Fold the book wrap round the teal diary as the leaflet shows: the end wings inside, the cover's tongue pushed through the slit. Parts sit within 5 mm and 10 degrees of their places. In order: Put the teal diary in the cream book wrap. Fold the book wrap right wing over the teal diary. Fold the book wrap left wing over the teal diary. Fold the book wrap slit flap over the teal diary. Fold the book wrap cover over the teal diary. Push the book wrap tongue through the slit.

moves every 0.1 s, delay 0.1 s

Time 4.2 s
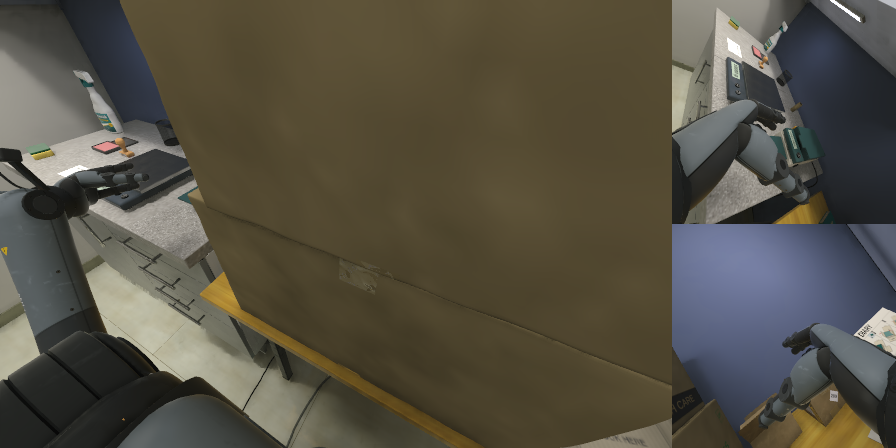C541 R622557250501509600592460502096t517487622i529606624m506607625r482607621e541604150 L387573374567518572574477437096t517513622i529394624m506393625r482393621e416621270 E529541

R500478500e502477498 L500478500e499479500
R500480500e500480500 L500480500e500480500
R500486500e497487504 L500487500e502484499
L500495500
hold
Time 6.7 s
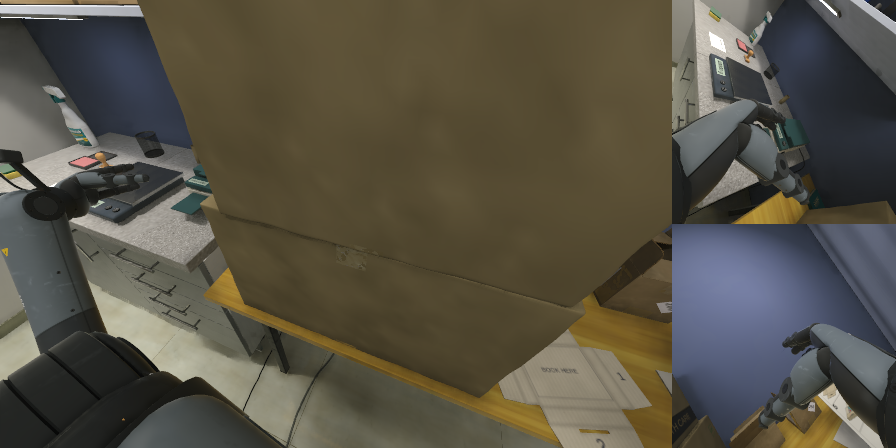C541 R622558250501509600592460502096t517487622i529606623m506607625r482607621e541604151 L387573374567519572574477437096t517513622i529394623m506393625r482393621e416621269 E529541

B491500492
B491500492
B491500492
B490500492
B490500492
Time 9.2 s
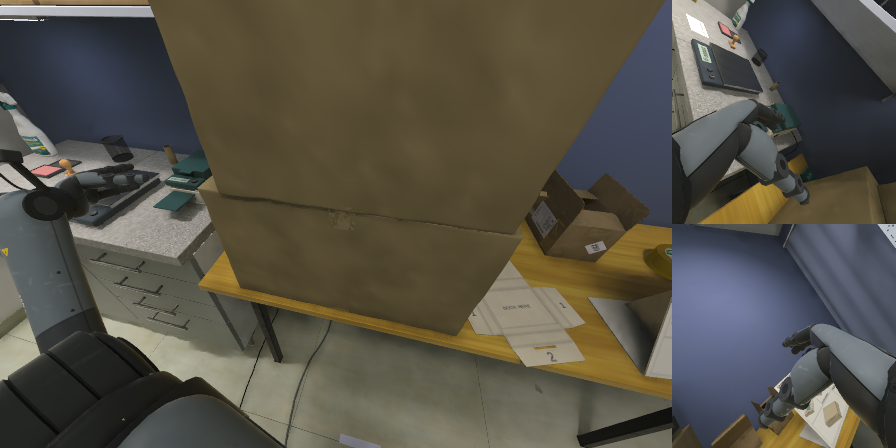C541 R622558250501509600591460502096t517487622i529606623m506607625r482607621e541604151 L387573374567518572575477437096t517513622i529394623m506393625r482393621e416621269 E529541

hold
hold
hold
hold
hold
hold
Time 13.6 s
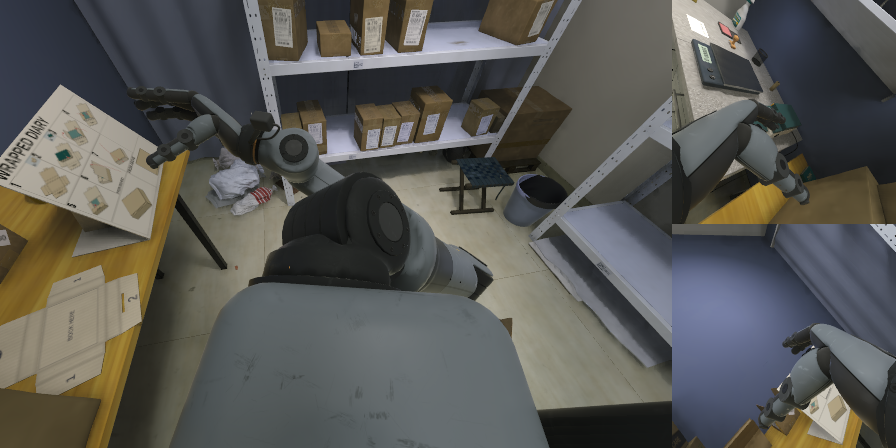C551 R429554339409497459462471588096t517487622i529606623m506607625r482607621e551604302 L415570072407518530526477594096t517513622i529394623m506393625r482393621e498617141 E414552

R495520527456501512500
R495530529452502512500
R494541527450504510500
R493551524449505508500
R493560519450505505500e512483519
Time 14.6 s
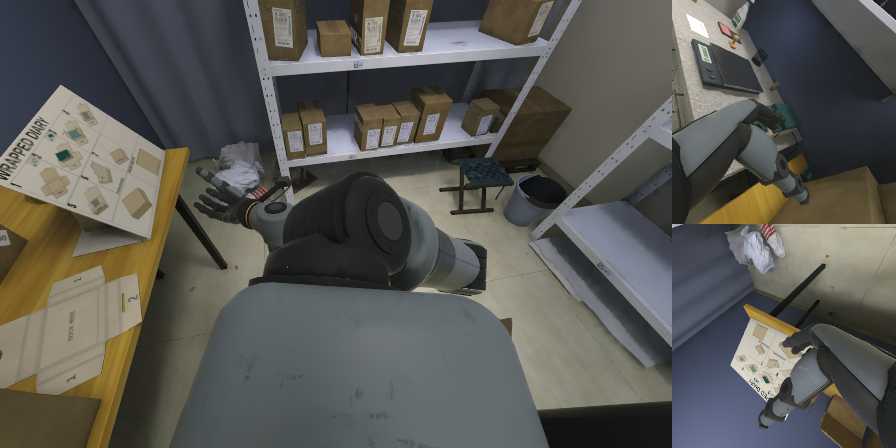C551 R423608360418459541467591524096t517487622i529606623m506607625r482607621e552602306 L415570072407518530526477594096t517513622i529394623m506393625r482393621e498618142 E414552

R500565476465506494500
R501563470468505493500
R503560465469505492500
R505557461470505491500e495505501
R508554456472505490500e495506497
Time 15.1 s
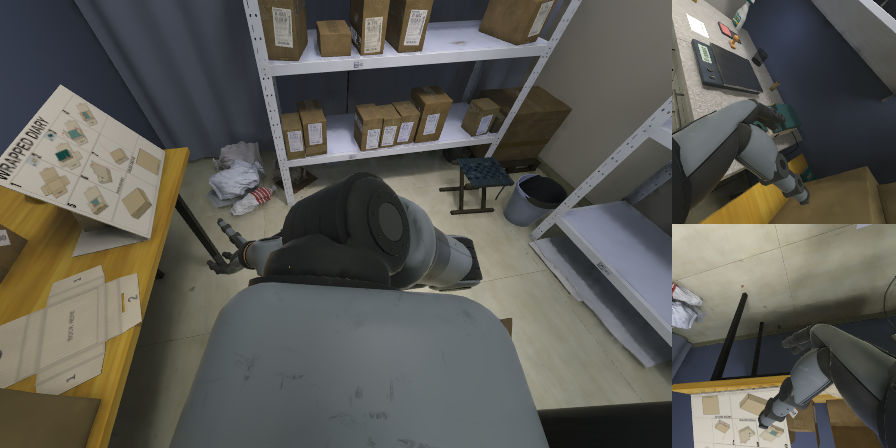C551 R424645345422503563477592467096t517487622i529606623m506607625r482607621e549603308 L415570072407518530526477594096t517513622i529394623m506393625r482393621e498617141 E414552

R510551453473505490500
R512547450474505489500
R515543448475504487500e495505498
R517539446476503487500e496505496
R519535443477503486500e496506495
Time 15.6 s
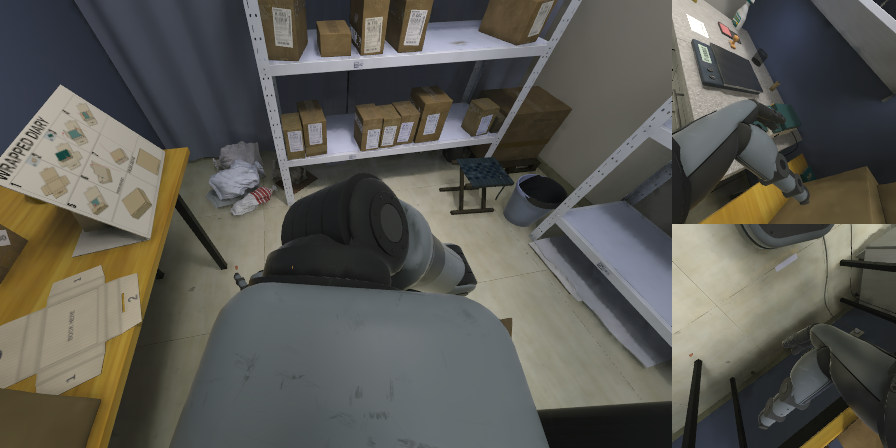C551 R432674317434549557489568428096t517487622i529606623m506607625r482607621e547607305 L415570072407518530526477594096t517513622i529394623m506393625r482393621e498618141 E414552

R522531441478503485500e496506493
R524527442479502485500e496505492
R524522445481501486500e497504492
R523517451483501487500e497504493
R517511464488501489500e497503495
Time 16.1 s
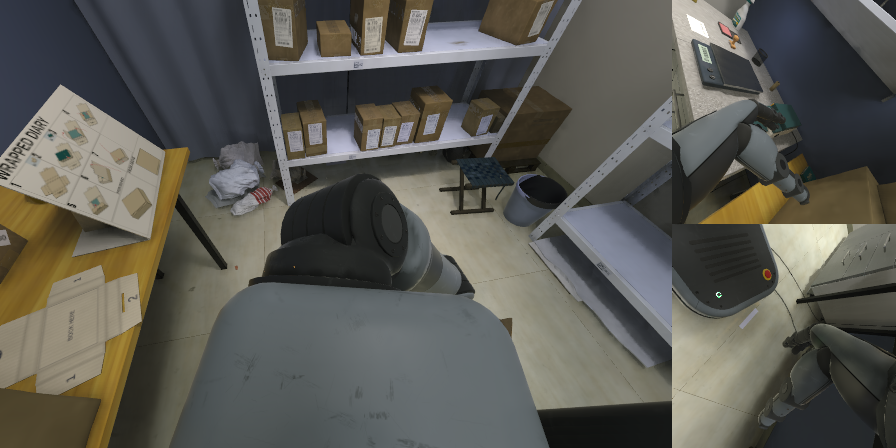C551 R445690284454583533500537407096t517487622i529606623m506607625r482607621e545610300 L415570072407518530526477594096t517513622i529394623m506393625r482393621e498617142 E414552

R511506477492500493500e498502497
R506503490496500497500
R502501498
hold
hold
hold
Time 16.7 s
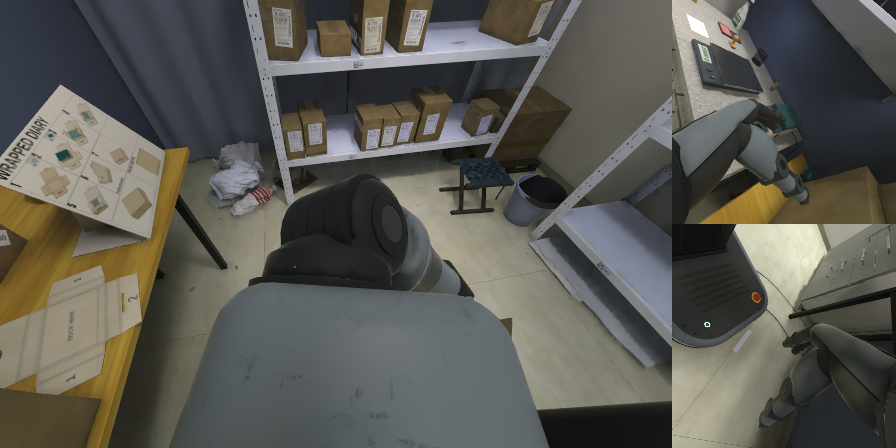C551 R450693275462589525502528404096t517487622i529606623m506607625r482607621e545611298 L415570072407518530526477594096t517513622i529394623m506393625r482393621e498618142 E414552

E502500
E512499
E532497
E559494
E587492
E613490
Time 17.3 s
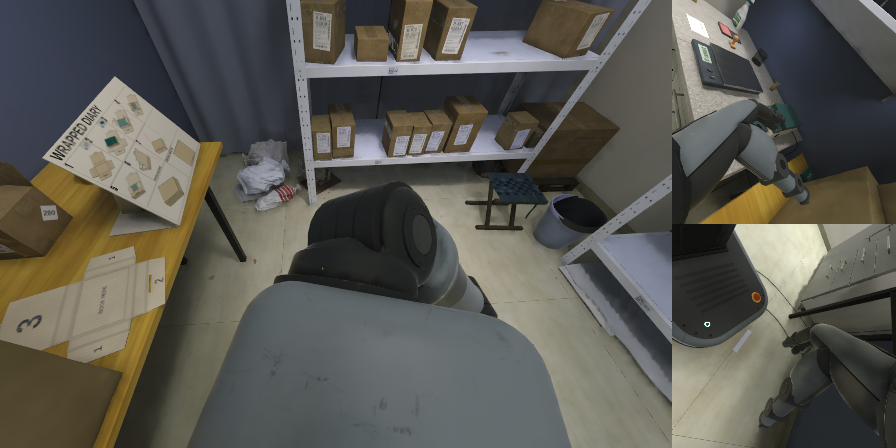C551 R457693282467589531486528405096t517487622i529606623m506607625r482607621e555611290 L390570087413518545541477588096t517513622i529394623m506393625r482393621e483618143 E423551

E635488
E652486
E663485
E668485
E667485
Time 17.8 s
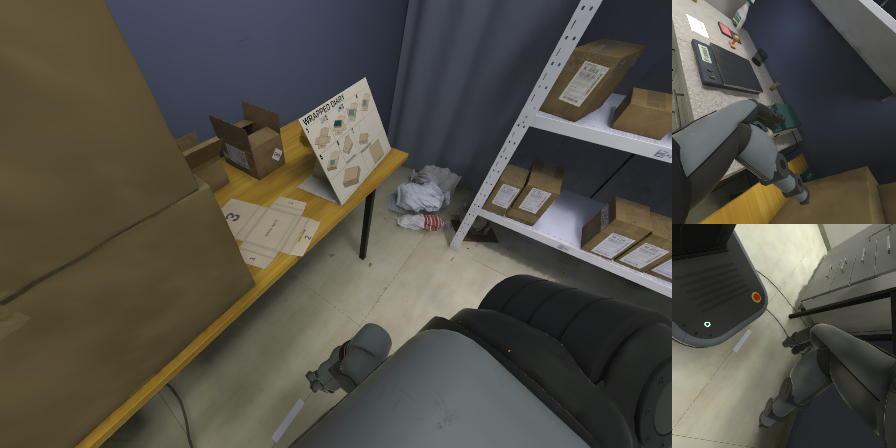C546 R505694296498589545423528443096t517487622i529606623m506607625r482607621e579612232 L319572206470518594591477534096t517513622i529394623m506393625r482393621e424619179 E468547

E660486
E647487
E629489
E606490
E579493
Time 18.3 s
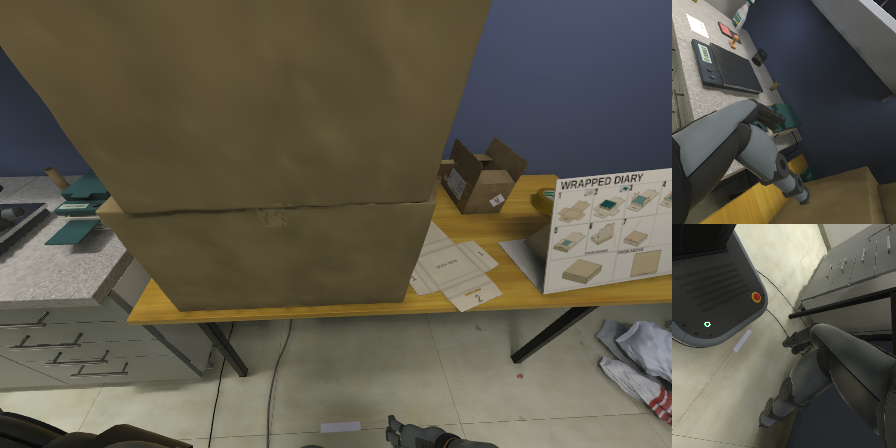C542 R550696270532589532406528518096t517487622i529606623m506607625r482607621e554613172 L358573346549518585587477456096t517513622i529394623m506393625r482393621e410620250 E516543

E548495
hold
hold
hold
hold
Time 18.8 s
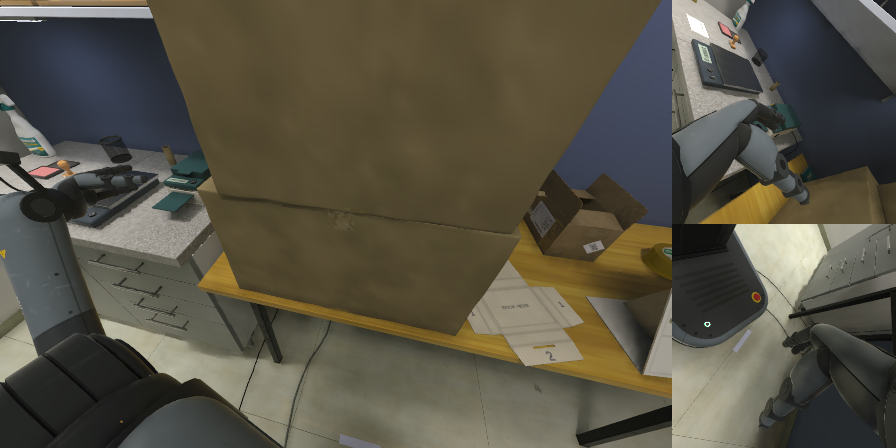C541 R558696257538589524412528538096t517487622i529606623m506607625r482607621e539614162 L387574373566518573575477438096t517513622i529394623m506393625r482393621e416621269 E528541

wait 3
B500500502
B500500506
B500500513
B501500520
B501500526
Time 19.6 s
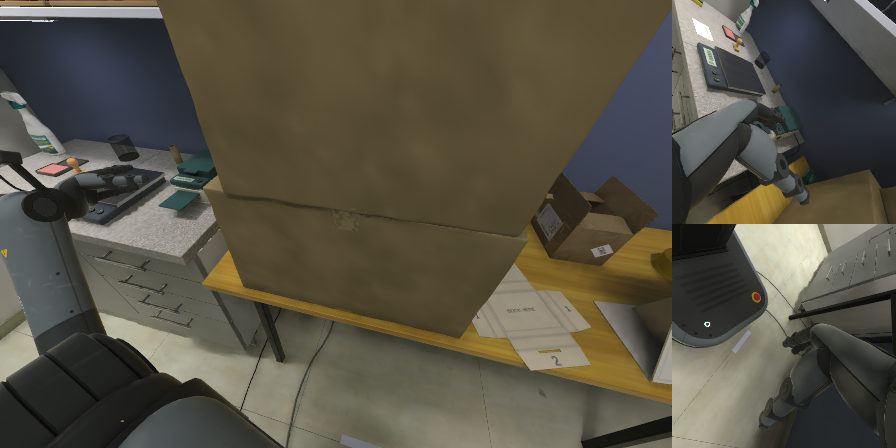C541 R557696257538589524412528538096t517487622i529606623m506607625r482607621e539614161 L387574373566518573575477438096t517513622i529394623m506393625r482393621e417621270 E529541

L499500500 B501500530
L499500499 B501500535
B501500541
R500500501 B501500546
B501500550
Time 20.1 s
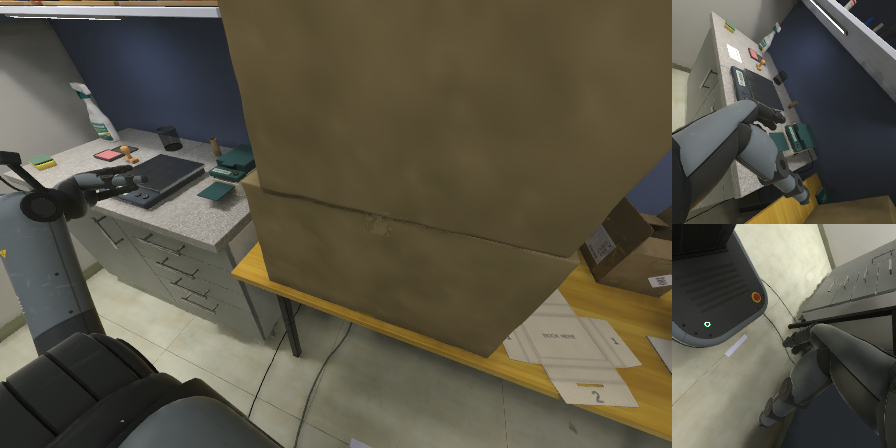C541 R558696257538589524412528538096t517487622i529606623m506607625r482607621e538614161 L387574373566518572575477438096t517513622i529394623m506393625r482393621e417621270 E529541

B502500555
L499500499 B502500559
B502500564
B502500567
R499500500 B502500571
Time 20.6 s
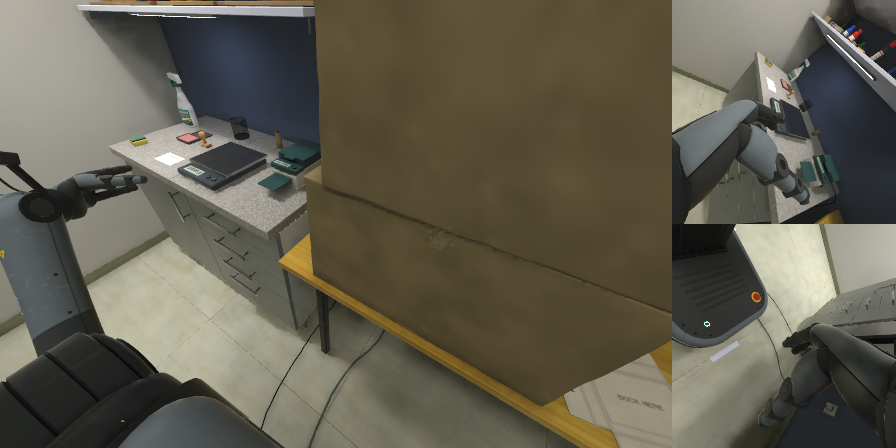C541 R558696258538589524412528538096t517487622i529606623m506607625r482607621e538614160 L387574373566518572575477438096t517513622i529394623m506393625r482393621e417621271 E529541

B502500574
B502500577
B502500579
B502500581
R500500500500499500500 B502500583
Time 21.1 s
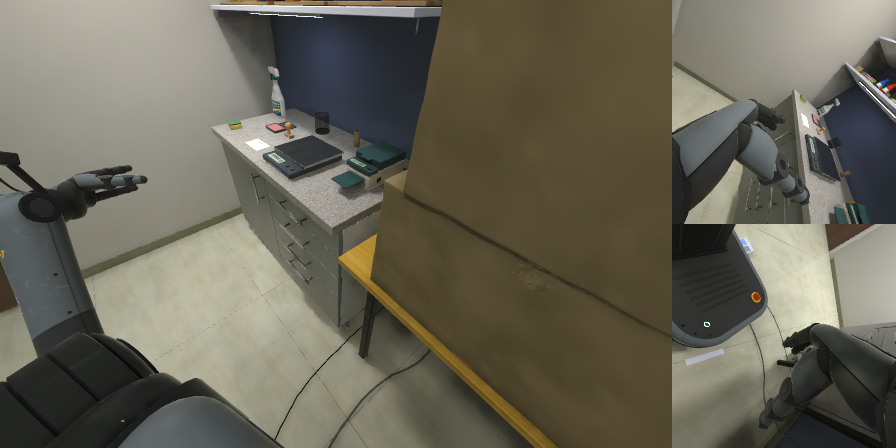C541 R557696258538589524412528538096t517487622i529606623m506607625r482607621e537614160 L387574373566518572575477438096t517513622i529394623m506393625r482393621e418621271 E529541

B503500584
B503500585
L500500500 B502500585
B502500585
L499499499 B503500584
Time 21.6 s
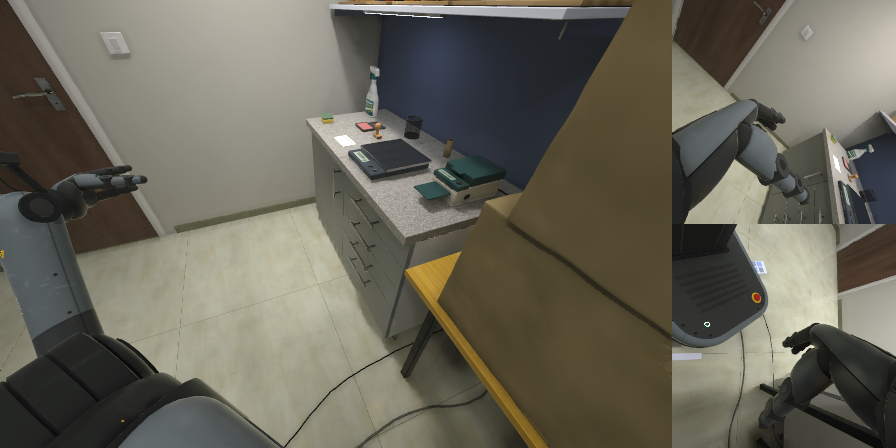C541 R557696258538589524411528537096t517487622i529606623m506607625r482607621e538614160 L386574373566519572575477438096t517513622i529394623m506393625r482393621e418621271 E529541

B503500584
B502500582
B502500580
B502500578
B502500576
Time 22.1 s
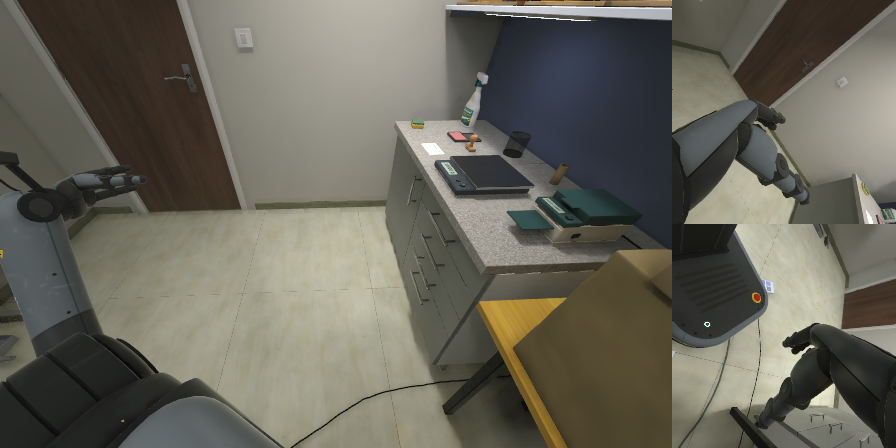C541 R557696258538589525412528538096t517487622i529606623m506607625r482607621e538614160 L386574373566518572575477438096t517513622i529394623m506393625r482393621e417621271 E529541

L501500500 B502500573
B502500569
B502500565
B502500561
L501500501 B502500557
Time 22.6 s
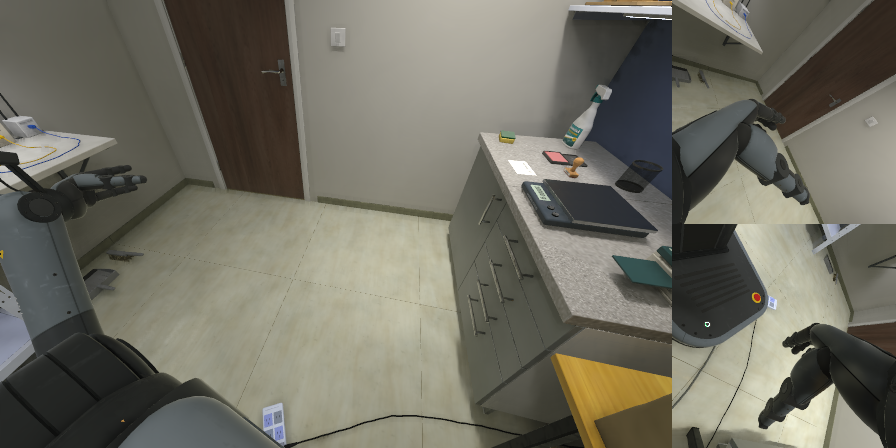C541 R557696258538589524412528538096t517487622i529606623m506607625r482607621e538614161 L386574373566518572575477438096t517513622i529394623m506393625r482393621e417621271 E529541

B502500553
B502500548
B501500542
R501500499 B501500537
B501500532
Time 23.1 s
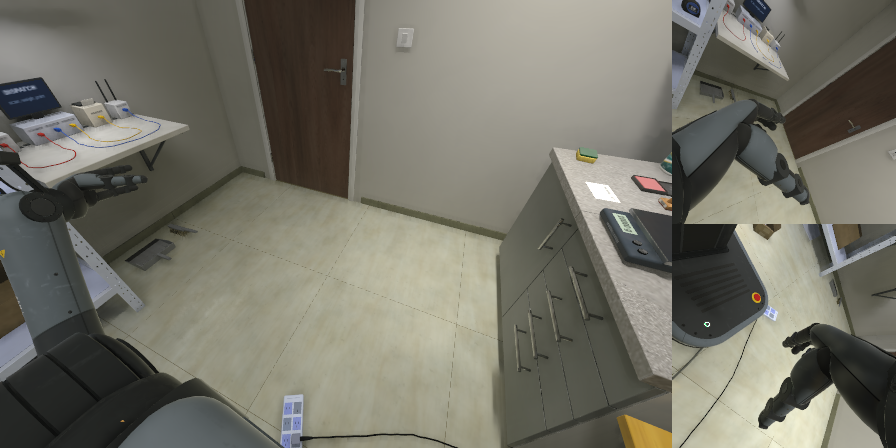C541 R557696258538589524412528538096t517487622i529606623m506607625r482607621e539614161 L387574373566518572575477438096t517513622i529394623m506393625r482393621e417621270 E529541

L501500500 B501500526
R500500500500501500500 B501500520
L501500501 B500500515
B500500510
L501499500
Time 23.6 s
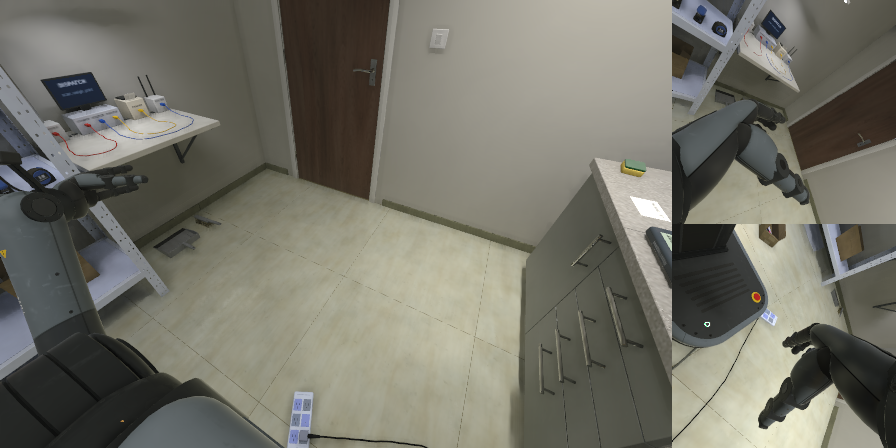C541 R558696257538589524412528538096t517487622i529606623m506607625r482607621e539614161 L387574373566519572575477438096t517513622i529394623m506393625r482393621e416621269 E529541

B502500500
B505500499
B506500499
hold
hold
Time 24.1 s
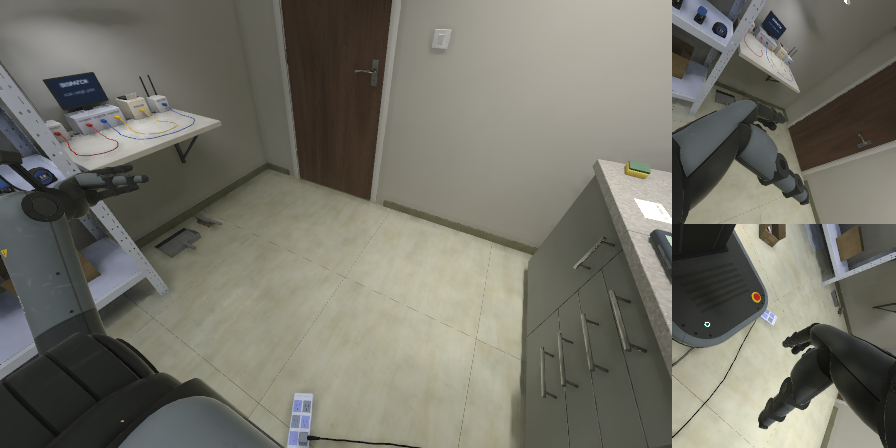C541 R557696257538589524412528538096t517487622i529606623m506607625r482607621e539614161 L387574373566519572575477438096t517513622i529394623m506393625r482393621e416621269 E529541

hold
hold
hold
hold
hold
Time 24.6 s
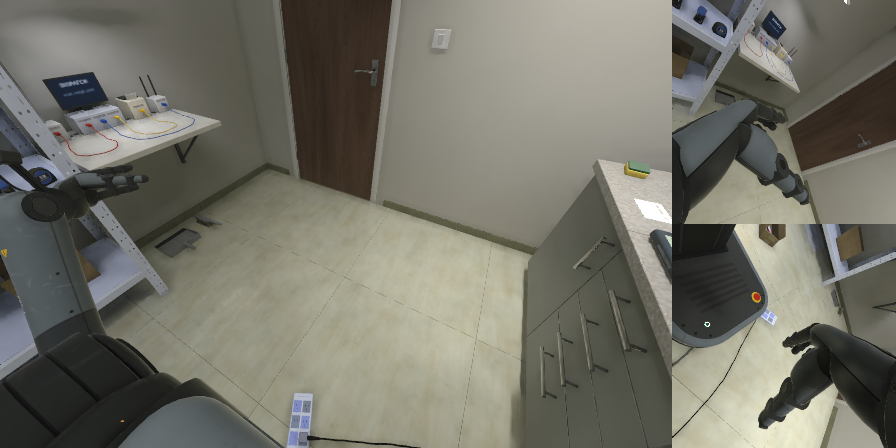C541 R557696257538589524412528538096t517487622i529606623m506607625r482607621e539614162 L387573373566519572575477438096t517513622i529394623m506393625r482393621e416621269 E529541

hold
hold
hold
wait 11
B500500494
B500500483
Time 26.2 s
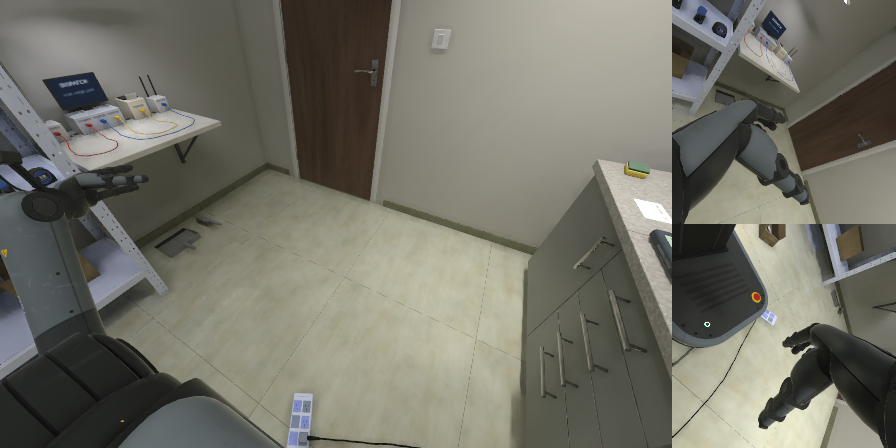C541 R557696258538589524412528538096t517487622i529606623m506607625r482607621e539614162 L387573373566518572575477438096t517513622i529394623m506393625r482393621e416621269 E529541

B500500468
L502500501 B500500454
B500500443
R501500499 B500500436
L500499499 B502500423
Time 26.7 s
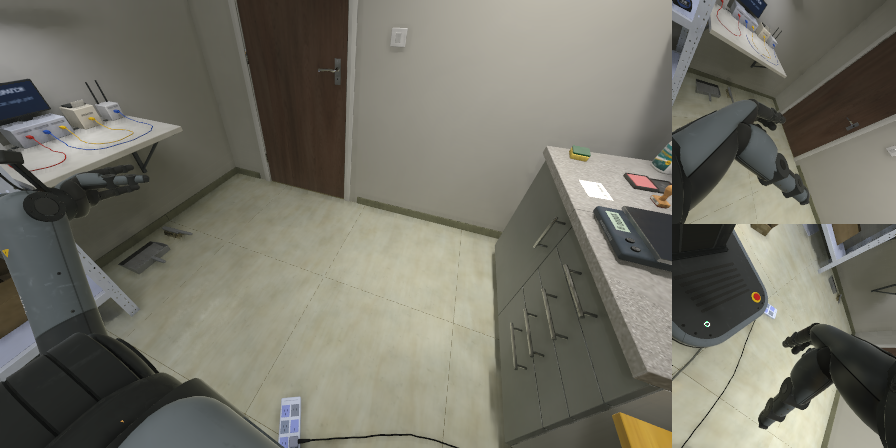C541 R558696258538589524412528538096t517487622i529606623m506607625r482607621e541614163 L387574374566518573575477438096t517513622i529394623m506393625r482393621e415621267 E529541

L503500503 B501500423
B500500427
B499500431
B499500437
B499500445
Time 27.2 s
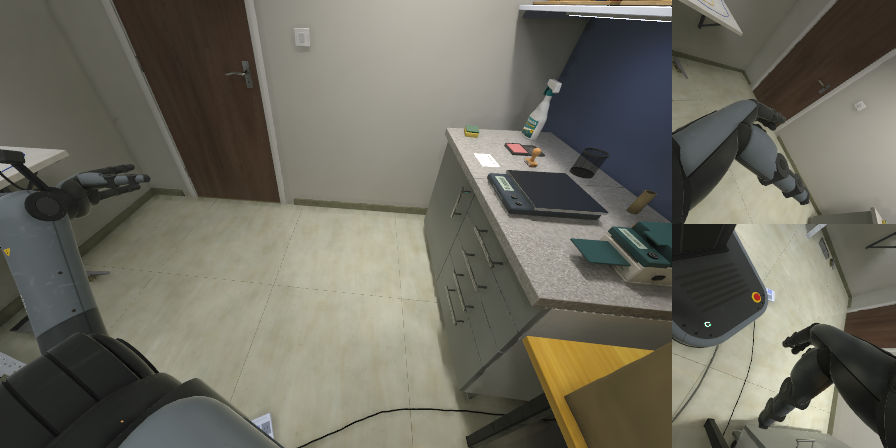C541 R558696257538589524412528538096t517487622i529606623m506607625r482607621e541614163 L388573374566518572575477438096t517513622i529394623m506393625r482393621e415621268 E529541

L500500500 B500500457
B500500470
L499500499 B500500484
R499500501 L497500498 B502500498
B508500513
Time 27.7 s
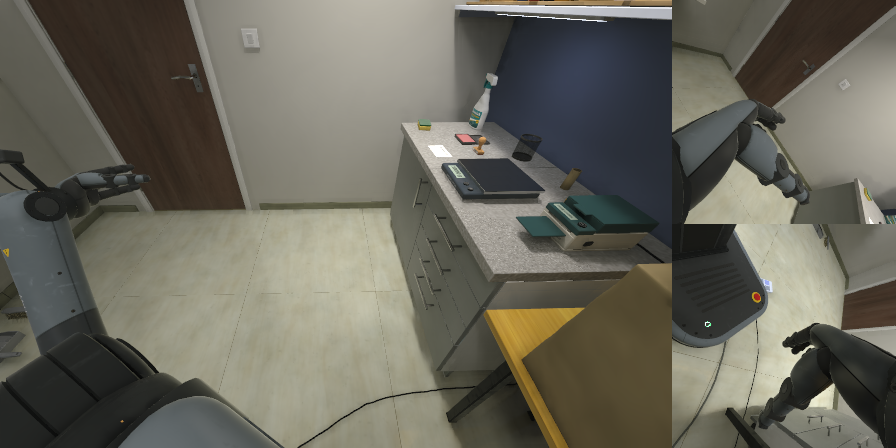C541 R558696257538589524412528538096t517487622i529606623m506607625r482607621e540614161 L387573374566518573575477438096t517513622i529394623m506393625r482393621e416621269 E528541

B517500528
L501501502 B527501542
L501501502 B535502554
L500501501 B541502563
B545503567
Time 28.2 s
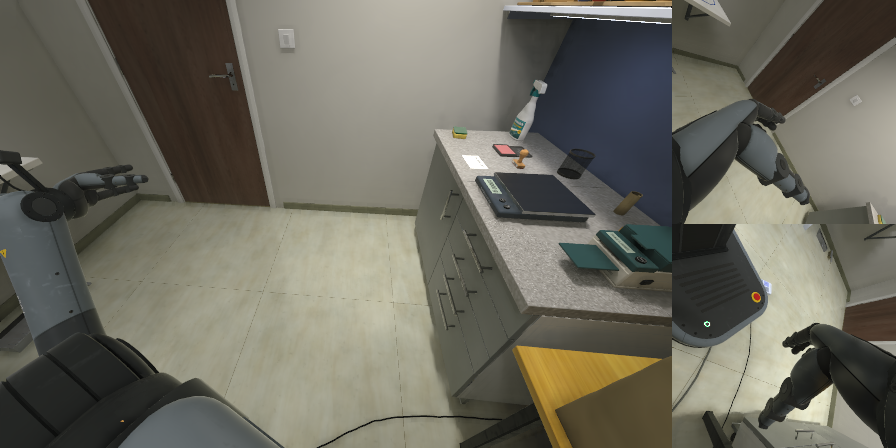C541 R557696258538589524412528538096t517487622i529606623m506607625r482607621e537614159 L387573373566518573575477438096t517513622i529394623m506393625r482393621e416621269 E529541

R499500501 L499500500 B547503570
B547503571
B544503567
B541503559
B535502548
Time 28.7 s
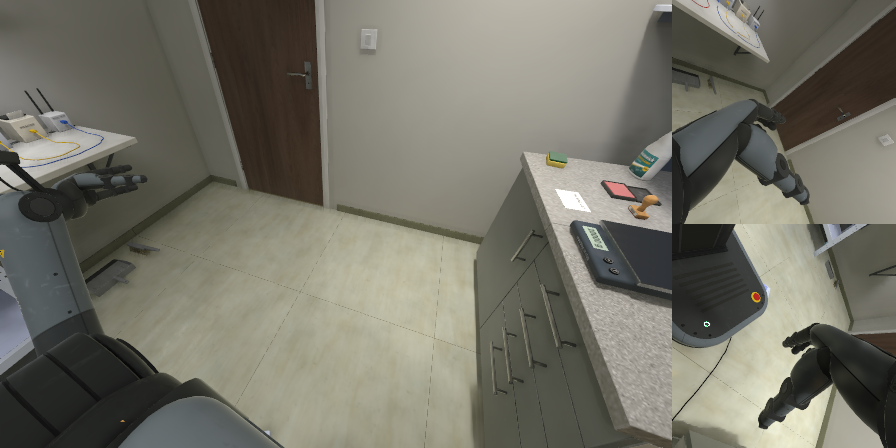C541 R557696258538589524412528538096t517487622i529606623m506607625r482607621e537614159 L387573373566519572575477438096t517513622i529394623m506393625r482393621e416621269 E529541

B527501536
L501500500 B518501526
R500499498 B508501513
L500499498 B505501505
B513501504
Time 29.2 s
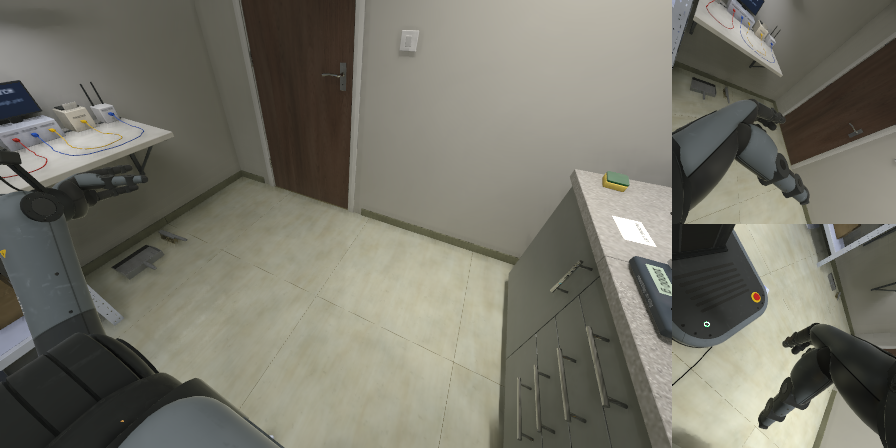C541 R557696257538589524412528538096t517487622i529606623m506607625r482607621e539614161 L387574373566519572575477438096t517513622i529394623m506393625r482393621e416621269 E529541

R501500500 B525501507
B536501509
B546501511
B554501514
B559501517
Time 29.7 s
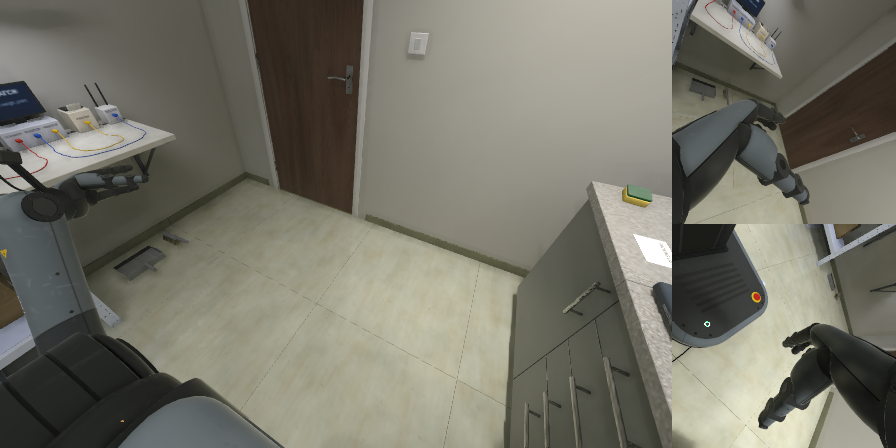C541 R558696258539589524412528538096t517487622i529606623m506607625r482607621e538614159 L387573373566518573575477438096t517513622i529394623m506393625r482393621e415621267 E529541

B562501518
B564501519
B563501519
B560501518
B555501516
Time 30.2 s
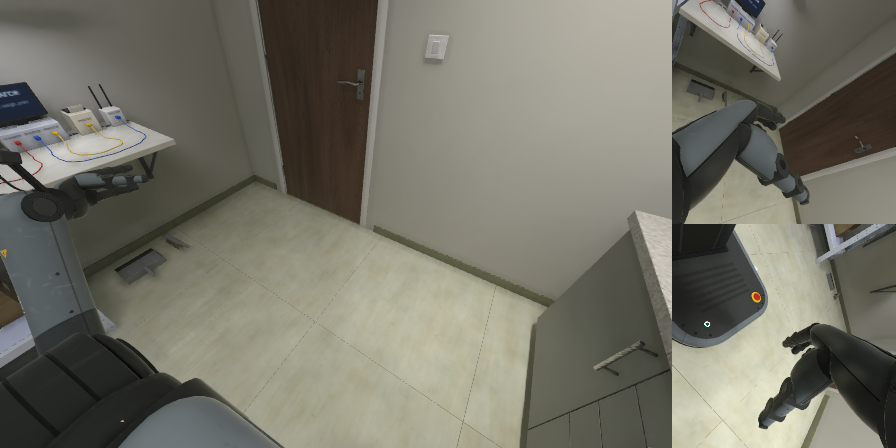C541 R557696257538589524412528538096t517487622i529606623m506607625r482607621e537614158 L387574373566519572575477438096t517513622i529394623m506393625r482393621e415621266 E529541

B547501514
B538501511
B528501507
L499499498 B517500504
hold
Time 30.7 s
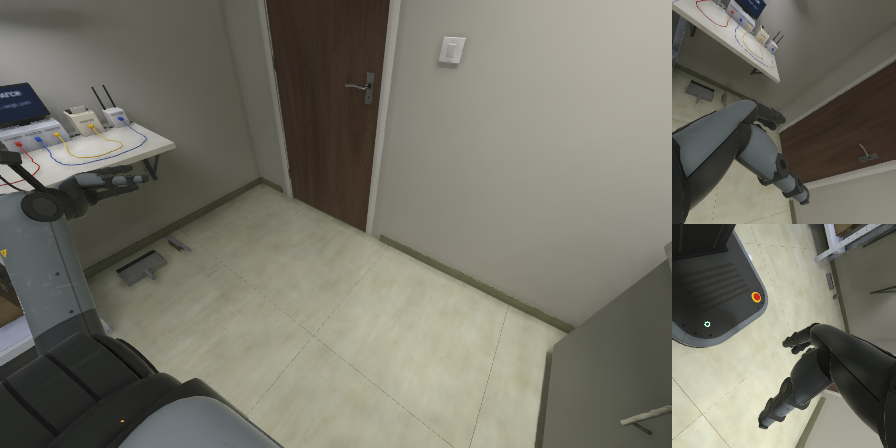C541 R557696257538589524412528538096t517487622i529606623m506607625r482607621e539614160 L387574373566519572575477438096t517513622i529394623m506393625r482393621e415621268 E529541

hold
hold
hold
hold
hold
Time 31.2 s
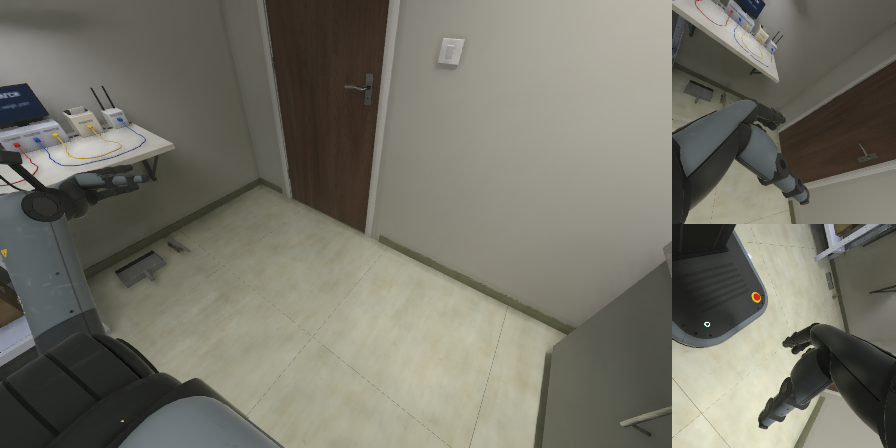C541 R558696258538589524412528538096t517487622i529606623m506607625r482607621e540614162 L387573373566518573575477438096t517513622i529394623m506393625r482393621e416621269 E529541

hold
hold
hold
hold
hold
B500500497
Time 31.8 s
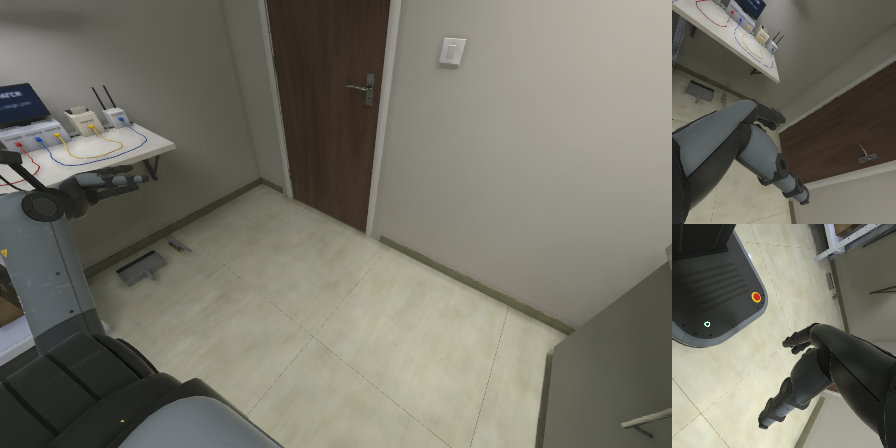C541 R558696258538589524412528538096t517487622i529606623m506607625r482607621e540614162 L387573373566518572575477438096t517513622i529394623m506393625r482393621e416621269 E529541

B500500492
B500500486
B500500481
B500500478
L501500500 B500500474
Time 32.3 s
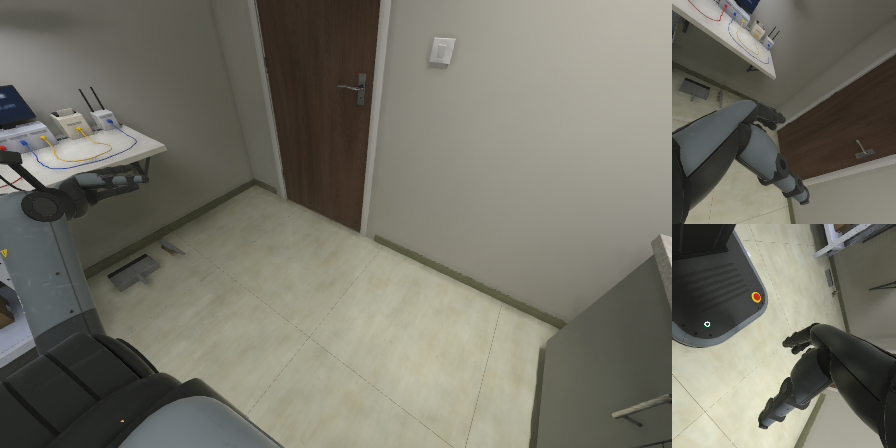C541 R558696258538589524412528538096t517487622i529606623m506607625r482607621e540614162 L387573373566518572575477438096t517513622i529394623m506393625r482393621e416621269 E529541

B500500469
B500500465
L501499501 B500500461
B500500457
B500500453
